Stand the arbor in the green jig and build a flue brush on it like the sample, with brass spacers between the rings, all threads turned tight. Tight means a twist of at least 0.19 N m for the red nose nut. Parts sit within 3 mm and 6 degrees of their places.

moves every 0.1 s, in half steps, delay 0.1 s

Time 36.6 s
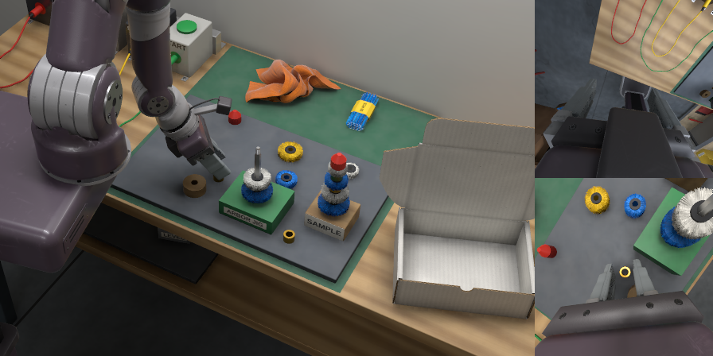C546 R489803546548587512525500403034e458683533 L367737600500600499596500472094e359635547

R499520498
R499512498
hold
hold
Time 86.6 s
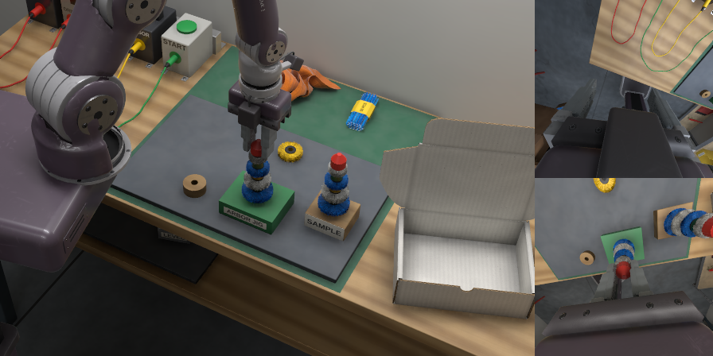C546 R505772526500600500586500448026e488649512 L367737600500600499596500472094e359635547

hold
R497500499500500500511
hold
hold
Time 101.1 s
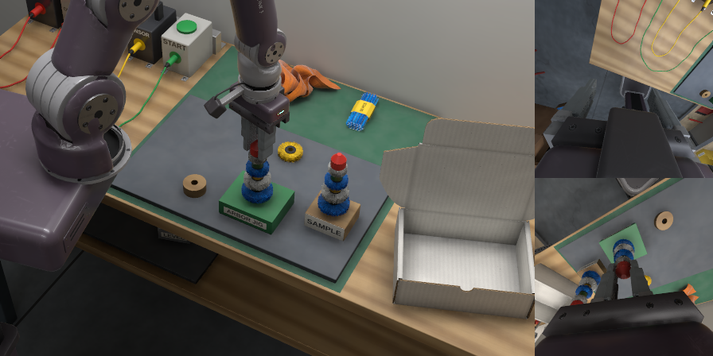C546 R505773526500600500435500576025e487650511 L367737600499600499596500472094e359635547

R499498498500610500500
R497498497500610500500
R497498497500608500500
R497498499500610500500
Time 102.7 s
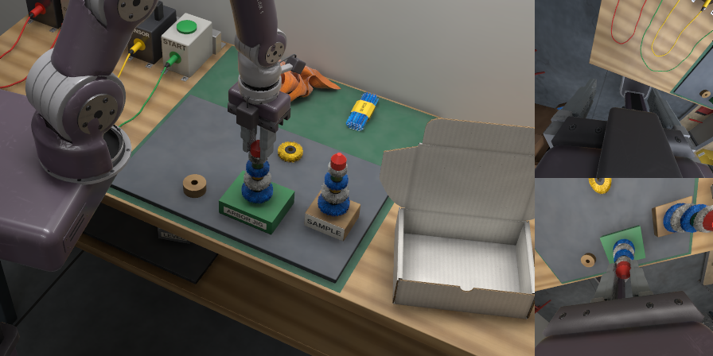C546 R505773526500600500584500445025e487650511 L367737600499600499596500472094e359635547

hold
R497498499500500500511
hold
hold
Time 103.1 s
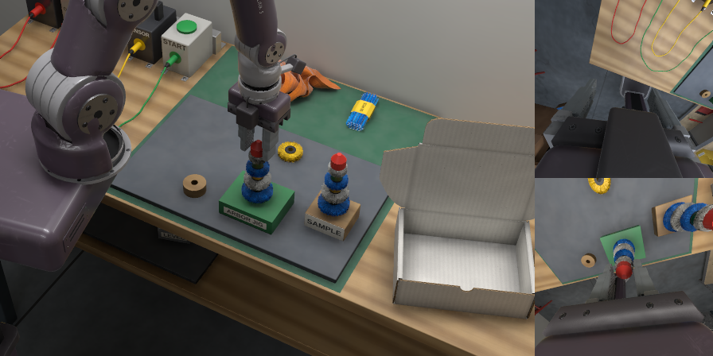C546 R505773526500600500583500445036e487650511 L367737600500600499596500472094e359635547

hold
hold
R499498498500482500500
R499498498500458500500
R499500498500430500500
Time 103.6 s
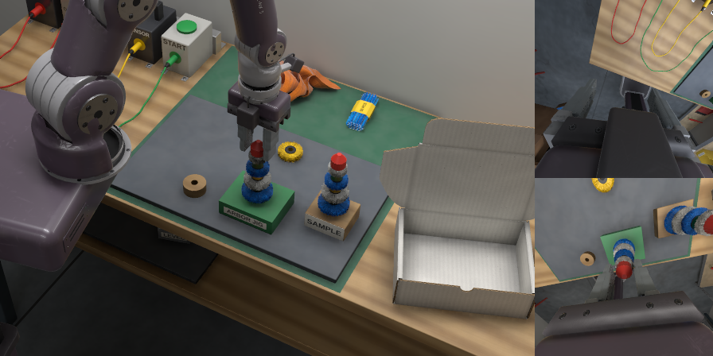C546 R505773526500600500588500453036e487650511 L367737600500600499596500472094e359635547

R499500498500408500500
R499498498500394500500
R499498498500390500500
R497498499500390500500
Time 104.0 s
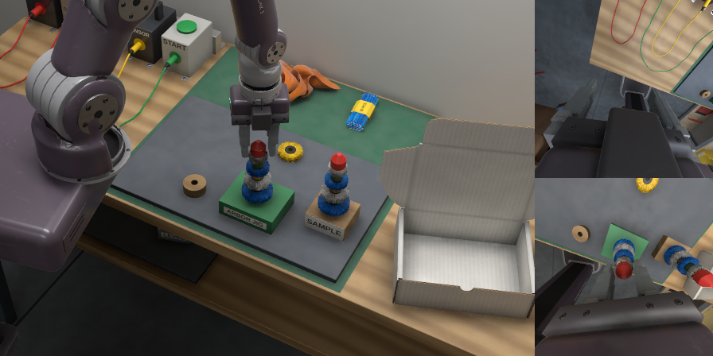C546 R505773526500600500598500520036e487650511 L367737600500600499596500472094e359635547

R497498499500390500500
R499498498500390500500
R499498498501390502500
R499498498501390502500
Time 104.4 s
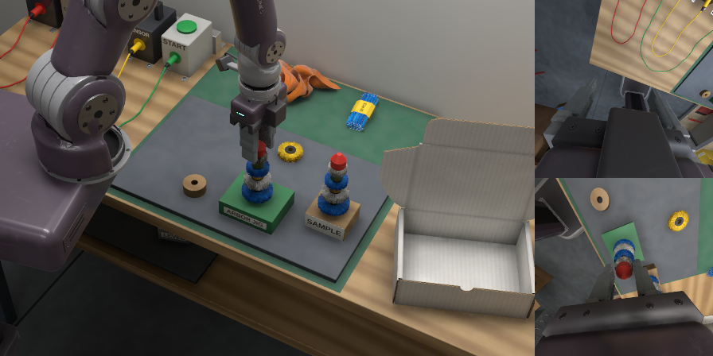C546 R505773526500600500553500585036e487650511 L367737600500600499596500472094e359635547

R499498498500392500500
R497498499500392500500
R497498499500390500500
R499498498500390500500
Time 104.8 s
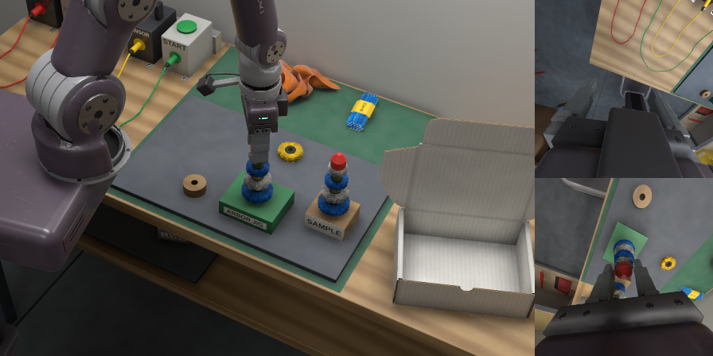C546 R505773526500600500475500597036e487650511 L367737600500600499596500472094e359635547

R499498498500390500500
R499498498500390500500
R497498499500390500500
R497498499501390502500
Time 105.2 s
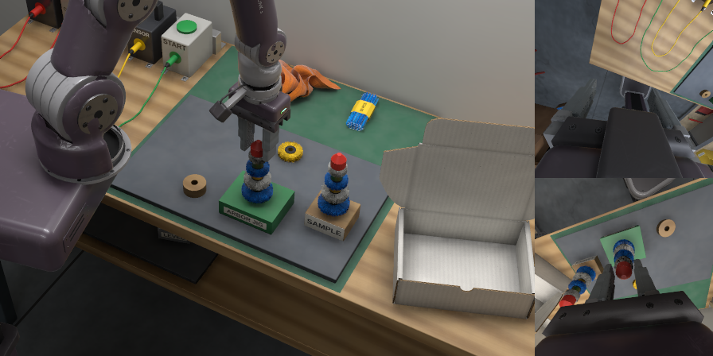C546 R505773526500600500412500548036e487650511 L367737600500600499596500472094e359635547

R499498498501390502500
R499498498500392500500
R499498496502390499500
R499498498502392499500
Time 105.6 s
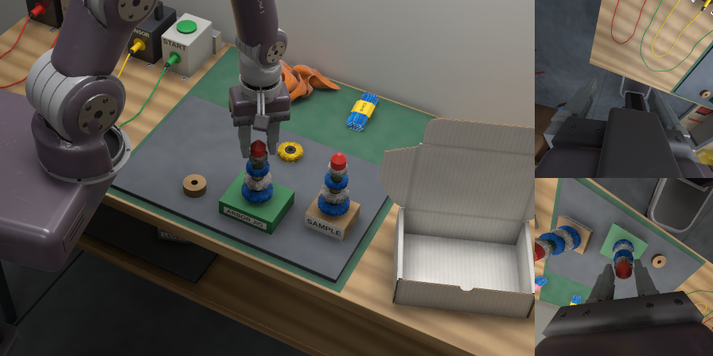C546 R505773526500600500405500470036e487650511 L367737600499600499596500472094e359635547

R499498498500390500500
R497500499500390500500
R497500499500390500500
R499498498502392499500
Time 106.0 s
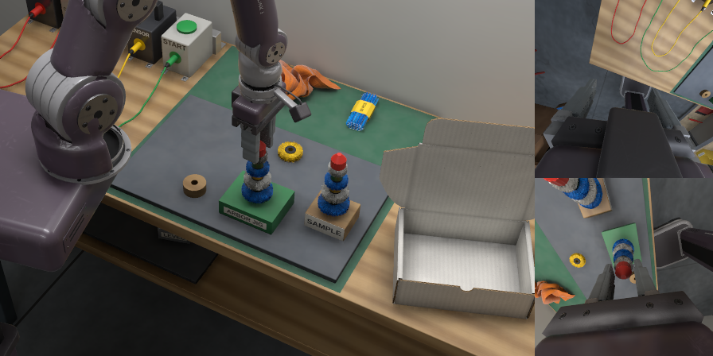C546 R505773526500600500457500410036e487650511 L367737600500600499596500472094e359635547

R499498498502392499500
R499498496500410500500e504498505 Le501502502
R497498499500432500500
R498498501500460500500
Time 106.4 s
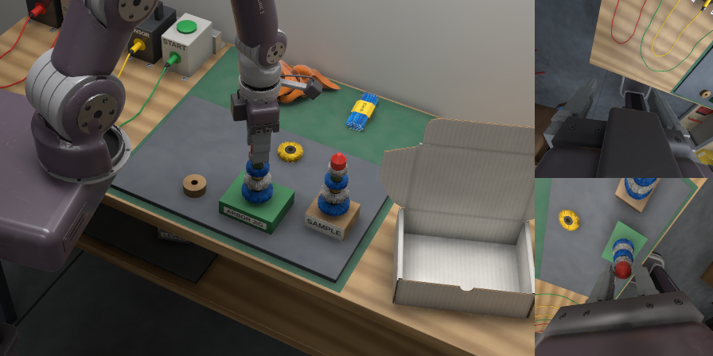C546 R505773526500600500527500404036e487650511 L367737600500600499596500472094e359635547

hold
hold
R499498496502500499481
hold
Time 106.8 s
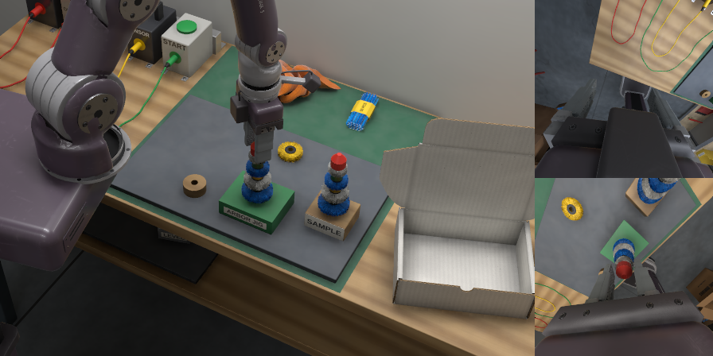C546 R505773526500600500538500407036e487650511 L367737600500600499596500472094e359635547

hold
hold
R499498498500502500500
R499498498500518500500
R499498498500542500500
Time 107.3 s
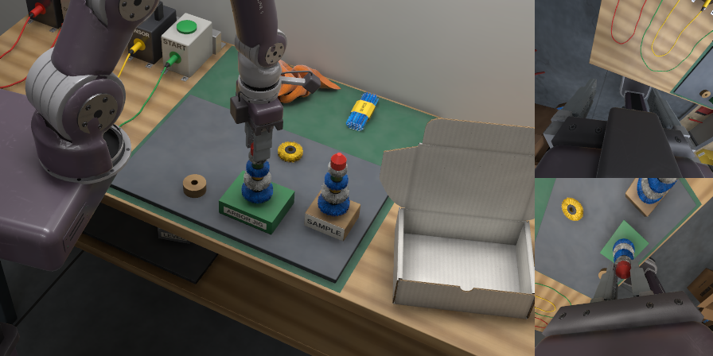C546 R505773526500600500536500407026e487650511 L367737600500600499596500472094e359635547

R499498498500570500500
R499498498500594500500
R499498498500606500500
R499498498498608501500
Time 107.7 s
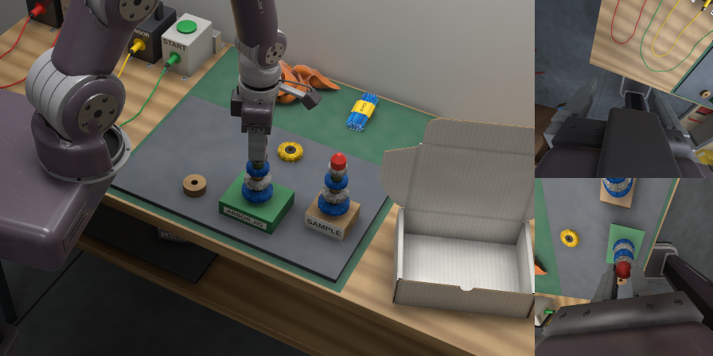C546 R505773526500600500480500402026e487650511 L367737600500600499596500472094e359635547

R499498498498584501500
R499498496500556500500
R499498496500540500500
R499498496498536501500
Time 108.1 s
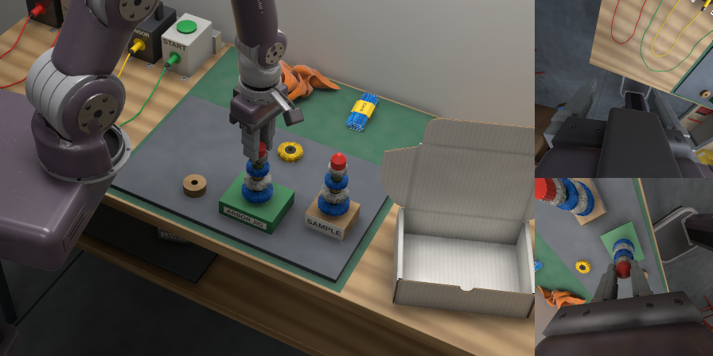C546 R505773526500600501432501427026e487650511 L367737600500600499596500472094e359635547

R499498496498536501500
R499498496500538500500
R499498496500560500500
R499498496498590501500
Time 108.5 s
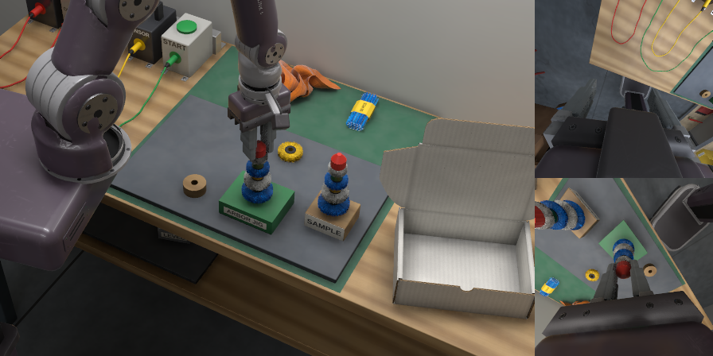C546 R505773526500600501413500450026e487650511 L367737600500600499596500472094e359635547

R499498498498606501500
R497498497498608501500
R497498497500610500500
R497498497500610500500
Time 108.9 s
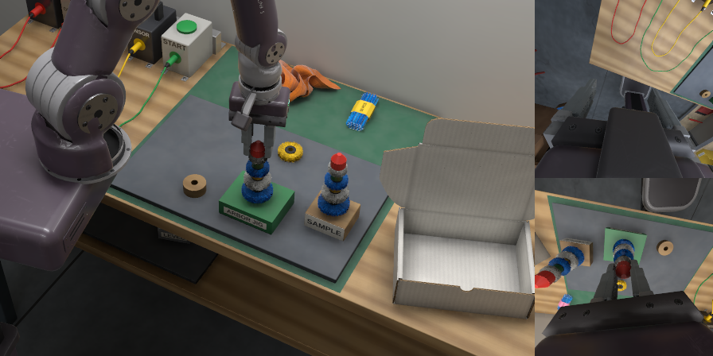C546 R505773526500600500403500524026e487650511 L367737600499600499596500472094e359635547

R499498498500610500500
R497498499500608500500
R497498499500490500500
hold
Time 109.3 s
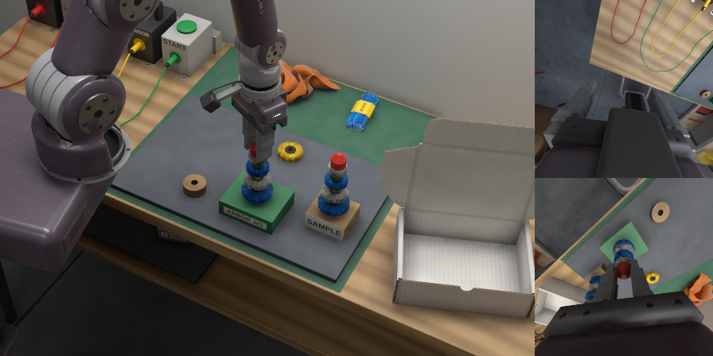C546 R505773526500600500442500581026e487650511 L367737600499600499596500472094e359635547

R499498498
hold
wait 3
R499498498500502500500
R499498498500514500500
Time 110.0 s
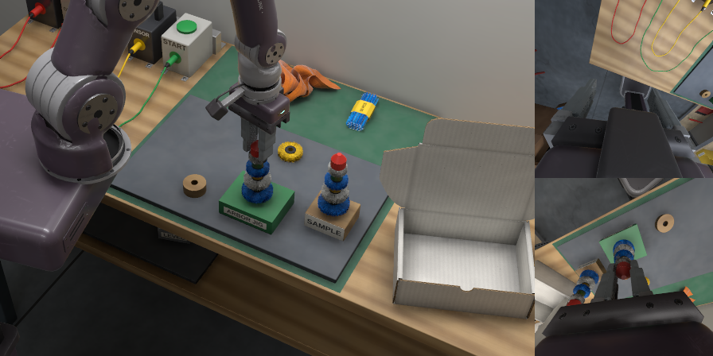C546 R505773526500600500424500565025e487650511 L367737600500600499596500472094e359635547

R499498498500528500500
R499498498500534500500
R499498498500536500500
R499498498500538500500
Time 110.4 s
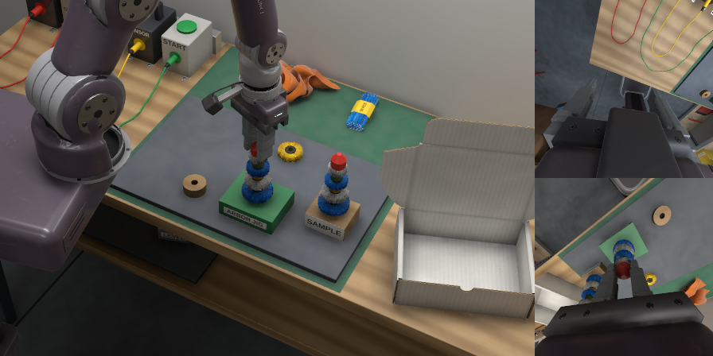C546 R505773526500600500439500579025e487650511 L367737600500600499596500472094e359635547

R497498499499538498500
R499498498499538498500
R499498498502538499490
R499498498502530499500
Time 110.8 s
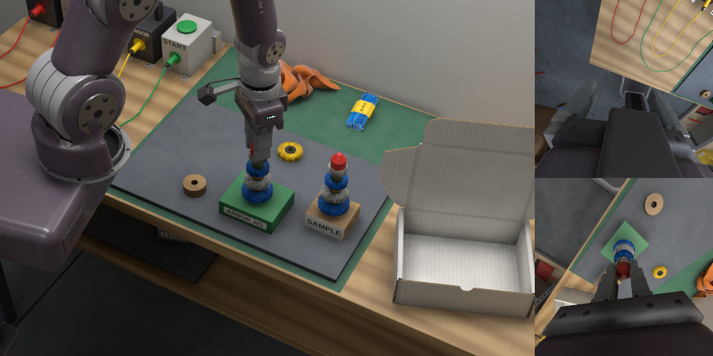C546 R505773526500600500463500593025e487650511 L367737600500600499596500472094e359635547

R499498498500520500500
R499498498500516500500
R499498498500498500500
hold
